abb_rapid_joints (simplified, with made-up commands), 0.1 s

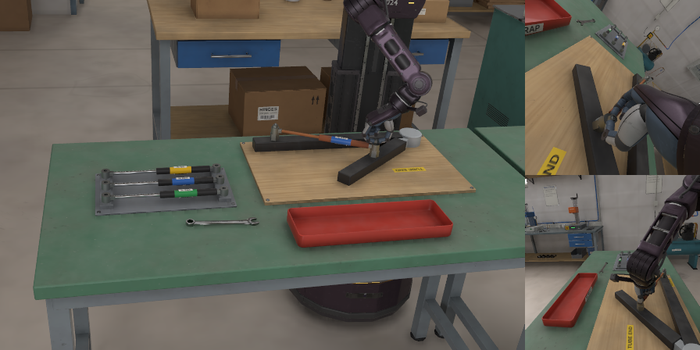R joints 85 8 -133 66 -94 81 -26, 527 -139 67, 0 0 -100, -4 -100 0, 2, tips 15 27 89, 15 48 90, 5 37 59, -8 34 53, -18 33 48. Torso joints 809. Base. Camera 2115 -644 843, -87 11 -48, 9 99 6
MoveAbsJ [84.9,8.2,-133.2,65.5,-94.2,80.8,-25.6], v10, fine, tool0;
g_MoveTo 2.5;
Set_thumb [14.7,27.4,89.5];
Set_index [15.5,48.3,90.4];
Set_middle [5.1,36.7,59.1];
Set_ring [-8.1,33.8,53.0];
Set_little [-17.8,32.9,48.0];
Set_torso [809.2];
Set_base [0.0,0.0,0.0];

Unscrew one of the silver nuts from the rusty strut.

MoveAbsJ [86.8,9.7,-135.2,72.1,-99.6,77.1,-28.2], v300, fine, tool0;
g_MoveTo 0.0;
Set_thumb [15.5,33.7,86.9];
Set_index [16.5,41.4,88.2];
Set_middle [5.1,36.7,56.7];
Set_ring [-8.1,33.8,51.0];
Set_little [-17.0,33.9,46.4];
Set_base [0.1,0.0,0.0];
